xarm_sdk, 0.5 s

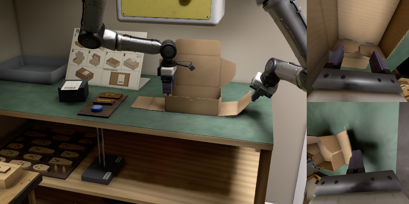R 360 -270 918, 34 42 -84, -1 -89 -45, 0. L 351 97 923, 1 -3 -100, -100 -6 -1, 70. Base. Camera -1067 -268 1468, 88 27 -39, 29 -96 -1
right.set_servo_cartesian([359.7, -270.0, 917.8, -151.6, -17.8, -9.7])
right.set_gripper_position(0)
left.set_servo_cartesian([351.2, 97.1, 923.5, -179.6, -1.5, -86.6])
left.set_gripper_position(633)
base.move(0.0, 0.0, 0.0)

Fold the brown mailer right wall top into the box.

right.set_servo_cartesian([357.0, -244.6, 938.5, -133.7, -7.4, -5.4])
right.set_gripper_position(362)
left.set_servo_cartesian([344.1, 98.2, 910.6, -180.1, -1.4, -86.4])
left.set_gripper_position(648)
